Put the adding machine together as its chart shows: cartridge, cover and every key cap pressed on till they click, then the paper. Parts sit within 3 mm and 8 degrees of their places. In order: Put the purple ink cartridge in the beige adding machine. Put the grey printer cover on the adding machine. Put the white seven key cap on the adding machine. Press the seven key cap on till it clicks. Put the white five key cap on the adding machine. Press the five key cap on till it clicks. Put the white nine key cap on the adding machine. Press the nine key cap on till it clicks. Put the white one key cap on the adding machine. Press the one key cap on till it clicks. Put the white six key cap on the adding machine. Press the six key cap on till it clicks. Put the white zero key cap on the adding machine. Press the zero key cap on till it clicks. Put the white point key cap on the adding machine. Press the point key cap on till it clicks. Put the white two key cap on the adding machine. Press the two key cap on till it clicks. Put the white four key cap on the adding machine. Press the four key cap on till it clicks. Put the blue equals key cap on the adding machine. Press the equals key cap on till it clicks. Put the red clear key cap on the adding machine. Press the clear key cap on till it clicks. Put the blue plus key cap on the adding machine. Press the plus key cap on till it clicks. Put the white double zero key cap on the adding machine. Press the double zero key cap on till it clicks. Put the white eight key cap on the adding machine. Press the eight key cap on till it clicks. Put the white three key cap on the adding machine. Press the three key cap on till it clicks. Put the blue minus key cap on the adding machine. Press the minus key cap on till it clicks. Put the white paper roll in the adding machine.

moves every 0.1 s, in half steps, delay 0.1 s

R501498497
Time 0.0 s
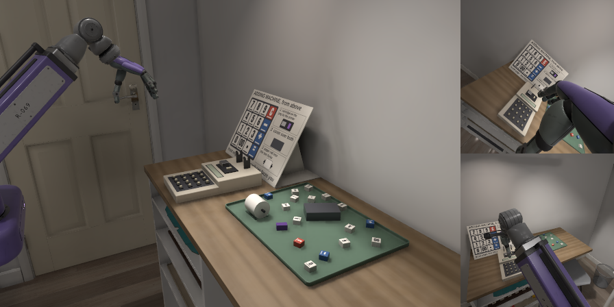C520 R425551539500600500590500544093t515490622i521603619m504605623r487605619l472601598e387517509

R499494498
R499482498e499482498
R499468498e500468500
R501454497e500454500
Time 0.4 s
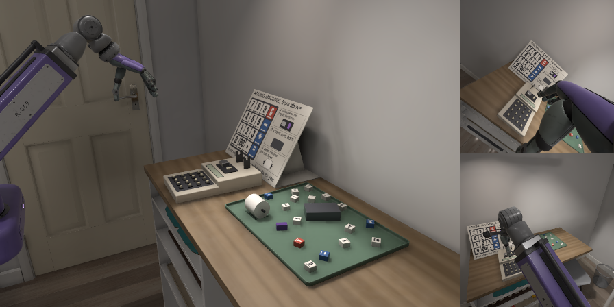C520 R425547539500600500590500544093t515490622i521603619m504605623r487605619l472601598e387513509

R501444497e500446500
R501448497e501450502
R499454498e500456500
R499462498e500462500
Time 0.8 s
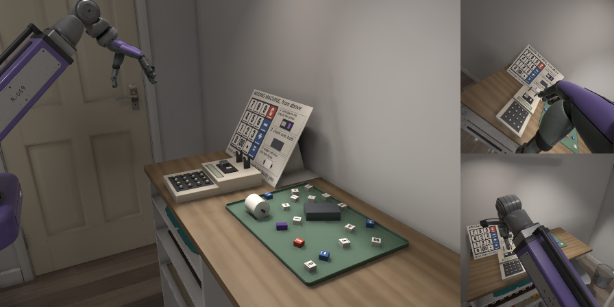C520 R425537539500600500590500544093t515490622i521603619m504605623r487605619l472601598e387503510

R499458498e499458498
R501454497e501454497
R501454497e501454497
R501466497e499464498
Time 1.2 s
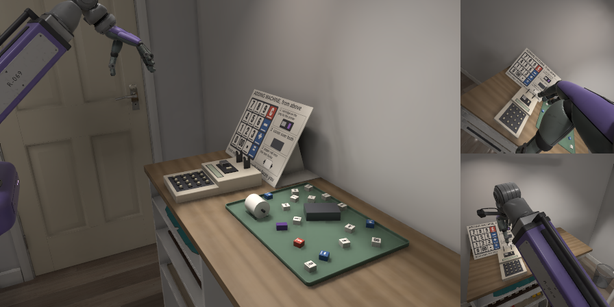C520 R425527539500600500590500544093t515490622i521603619m504605623r487605619l472601598e387494509

R499480496
hold
hold
hold
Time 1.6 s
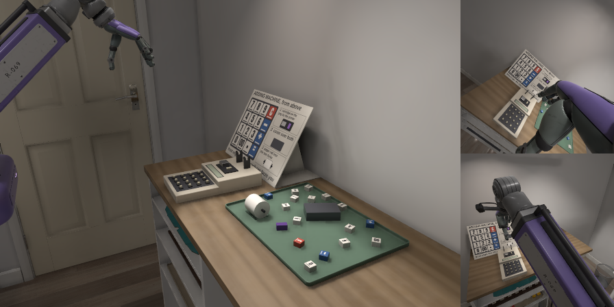C520 R425526539500600500590500544093t515490622i521603619m504605623r487605619l472601598e387491509

hold
R501498497
B502497500
B507489500
B513478500
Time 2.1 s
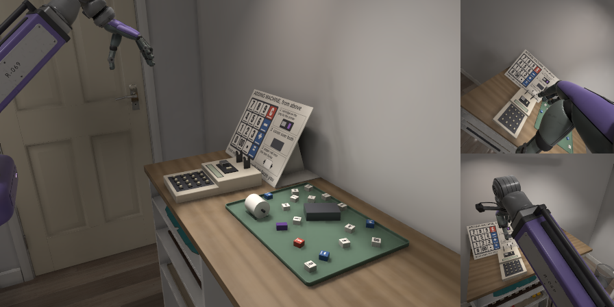C520 R426526538500600500590500544093t515490622i521603619m504605623r487605619l472601598e389491508

B519467500
B524458500
B528452500
B531447500
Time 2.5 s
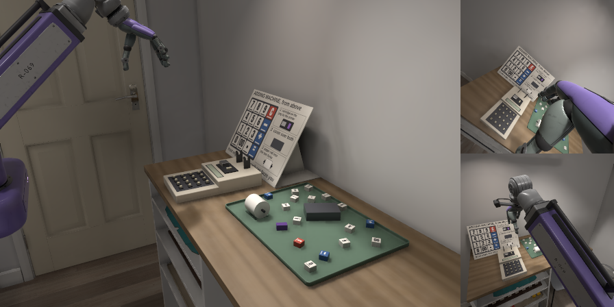C520 R443526526500600500590500544093t515490622i521603619m504605623r487605619l472601598e405491497

B532444500
B531445499
B530449499
B527454500
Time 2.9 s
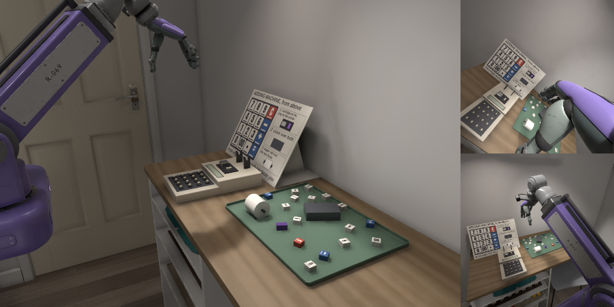C520 R466526511500600500590500544093t515490622i521603619m504605623r487605619l472601598e428491482

B522462500
B517471500
B511482500
hold
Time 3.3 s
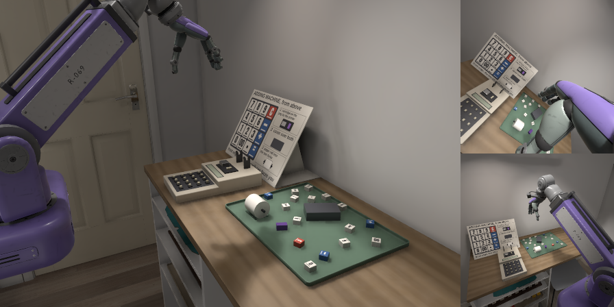C520 R478526503500600500590500544093t515490622i521603619m504605623r487605619l472601598e440491474

hold
hold
hold
hold
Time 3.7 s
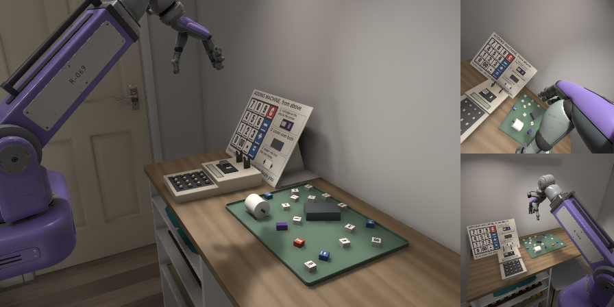C520 R478526503500600500590500544093t515490622i521603619m504605623r487605619l472601598e440491474

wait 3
Ri499500500m500493501r500498501
Ri497500500m500469498r500479503l500492504
Ri495500500m501450485r500454495l502470507
Rm502447472r503436471l507443493
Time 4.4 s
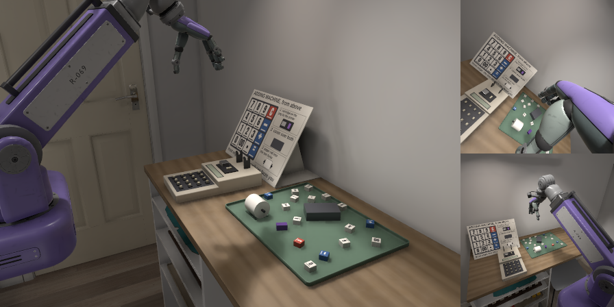C520 R478526503500600500590500544089t515490622i519603619m504585623r487592623l472597601e440491474

Ri497500500m502465472r504451462l510443472
Rm501484482r503476469l509464469
Rm501494492r501492481l505487477
Rm500496493l502497491
